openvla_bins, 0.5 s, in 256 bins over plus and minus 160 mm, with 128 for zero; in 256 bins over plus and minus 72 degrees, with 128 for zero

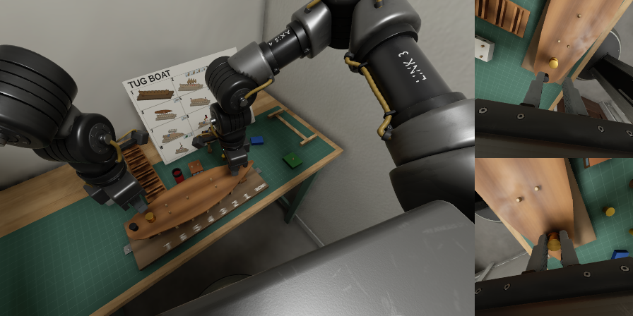R -13 32 603, 1 61 79, -34 -74 58, 20. L -227 99 446, 1 62 79, 76 51 -40, 31. Base. Camera 599, 0 -61 -79

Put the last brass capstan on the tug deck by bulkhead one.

128 131 132 128 128 128 0 128 128 128 128 128 128 71 128 128 128
